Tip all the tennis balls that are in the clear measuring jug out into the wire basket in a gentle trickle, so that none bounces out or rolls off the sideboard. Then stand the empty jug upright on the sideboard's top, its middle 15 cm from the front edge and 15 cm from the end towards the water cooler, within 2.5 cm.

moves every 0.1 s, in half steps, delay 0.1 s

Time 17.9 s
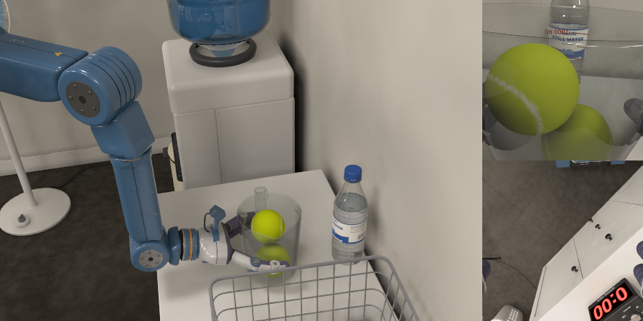C535 R393595311500600500558500581126t500425646i512574647m488574647e323520361 L502688443596521520521500402110t500566645i512439646m488439646e435594439

Lt500478504i500512503m500511503
Lt500469503i500520502m500519502
L498494504i500521502m500520502
L496478502t500472501i500525501m500524501
L498456502
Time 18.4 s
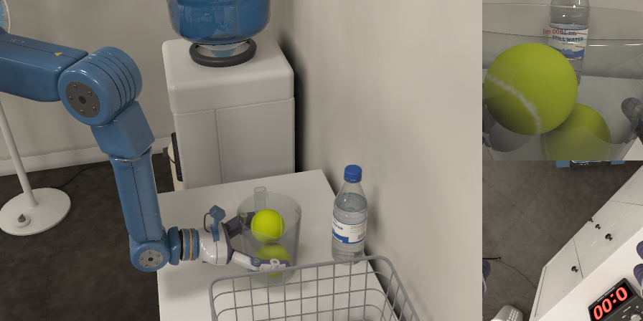C535 R393595311500600500558500581126t500425646i512574647m488574647e323520361 L502687443596521520521500402107t500563647i512438647m488439647e435593439

L498430500
L500410496
L503400490
L507394484500502500500
L512396475508504504500
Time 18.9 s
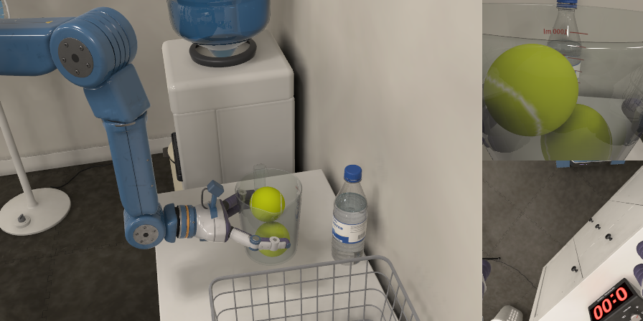C535 R393595311500600500558500581126t500425646i512574647m488574647e323520361 L503665440596522519520500402107t500563646i512439646m488439647e433572443

L516398467518506505500
L518410461526510506500
L517424457531512508500
L519440457533514510500
L519452457533514510500
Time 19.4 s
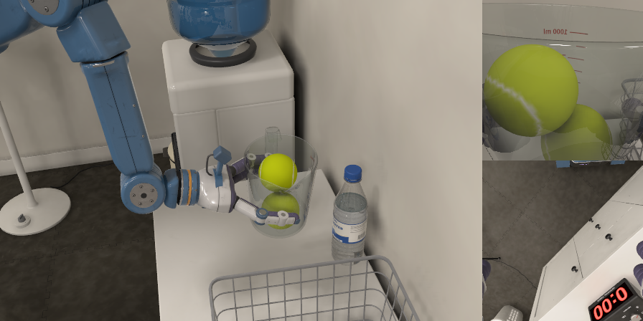C535 R393595311500600500558500581126t500425646i512574647m488574647e323520361 L508645431596524517512520403107t500563646i512439646m488440647e425554443

L517464457533514508500
L517472455533514508500
L517482457533514508500
L517486457532512506500
L518492459534512506500
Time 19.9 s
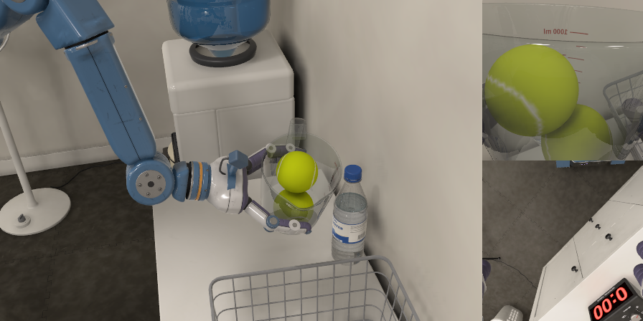C535 R393595311500600500558500581126t500425646i512574647m488574647e323520361 L514639419595528512498548412107t500563646i512439646m488440647e421551437

L516498459534514506500
L516504461532514506500
L516508461532512506500
L512510467528510504500
L507508476524508503500
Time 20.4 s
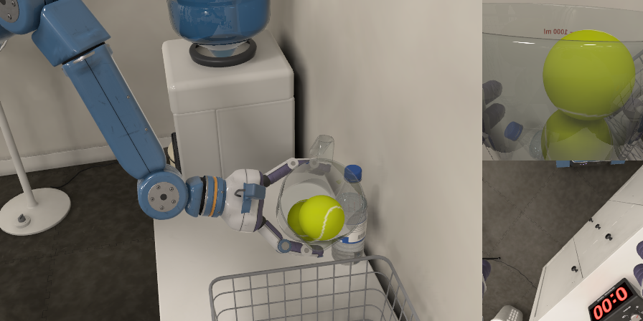C535 R393595311500600500558500581126t500425646i512574647m488574647e323520361 L520640406595529511485573433107t500564646i512439646m488440647e420557431

L501504490
L498498498504502500500
hold
hold
hold
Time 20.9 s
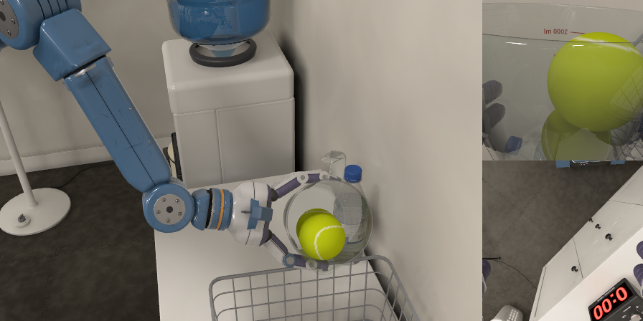C535 R393595311500600500558500581126t500425646i512574647m488574647e323520361 L520641404595529510483577438107t500564646i512439646m488440647e420558430

hold
hold
L494494506
hold
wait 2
L496500502508502502500
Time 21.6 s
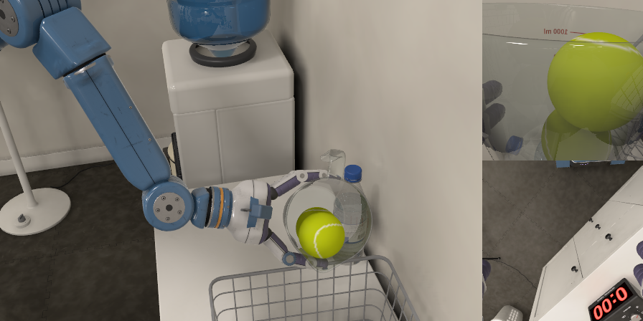C535 R393595311500600500558500581126t500425646i512574647m488574647e323520361 L520641404595529510483577438107t500564646i512439646m488440647e420558430

L496502502518504501500
L494504504522506501500
L494504504524508503500
L494504504526508502500
L494504504528508502500
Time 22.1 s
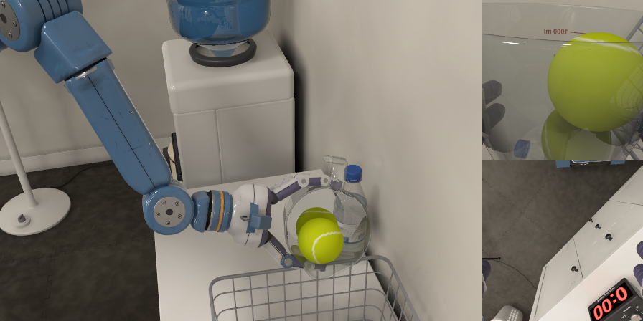C535 R393595311500600500558500581126t500425646i512574647m488574647e323520361 L520643404595529510479586453107t500564646i512439646m488440647e421560429

L494504502526506502500
L496504502524506503500
L496504504522506503500
L494502504522506503500
L494498504518506501500
